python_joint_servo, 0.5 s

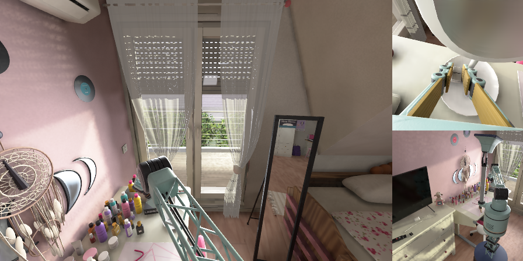R joints -37 79 58 -36 71 -39, 856 383 49, 7 -64 -77, -99 -11 0, 25. Torso joints 268. Base. Camera 71 211 979, 94 2 -34, 2 -100 0
arm.servo_j([-0.642, 1.377, 1.006, -0.631, 1.232, -0.677])
arm.gripper.move(0.025)
torso.move(0.268)
base.move(0.000, 0.000, 0.000)

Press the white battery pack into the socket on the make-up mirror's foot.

arm.servo_j([-0.639, 1.355, 1.037, -0.626, 1.210, -0.677])
arm.gripper.move(0.000)
